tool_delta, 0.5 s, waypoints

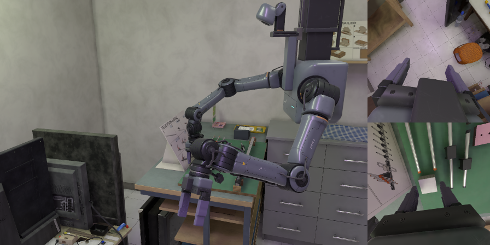R 50 703 1583, 1 100 0, 95 -1 -33, 55. L 9 526 779, -24 88 -41, -46 27 85, 94. Base. Camera 769, -1 28 96, 100 2 0

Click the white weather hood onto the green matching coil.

R502498521501499500500 L499500500 B500500500
